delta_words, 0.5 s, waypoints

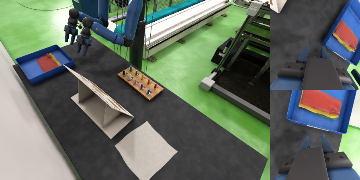R -527 647 1089, -34 89 -30, -90 -22 38, 41. L -389 646 938, -35 89 -31, -90 -22 38, 41. Base. Camera 786, 2 75 66, 100 -3 0

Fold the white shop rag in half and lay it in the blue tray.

R right 72 down 2 near 3 tipnear 8 cw 25 tipright 10 open 3 L right 73 down 3 near 9 tipnear 8 cw 25 tipright 10 open 3 B500500500
